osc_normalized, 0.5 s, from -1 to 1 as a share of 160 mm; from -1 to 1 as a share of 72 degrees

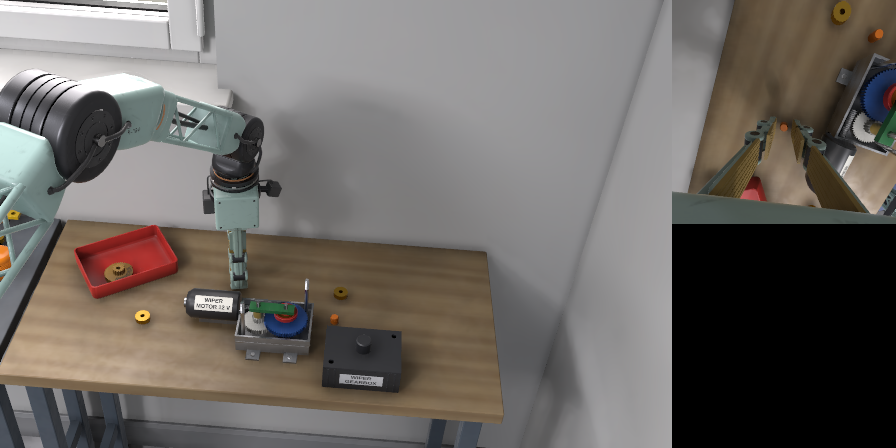R 944 -388 28, 0 0 -100, -98 -21 0, 31. Camera -290 -601 1237, 76 1 -65, 6 -100 5

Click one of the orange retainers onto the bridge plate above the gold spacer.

[0.000, 0.000, -0.019, 0.000, 0.000, 0.000, 1.00]
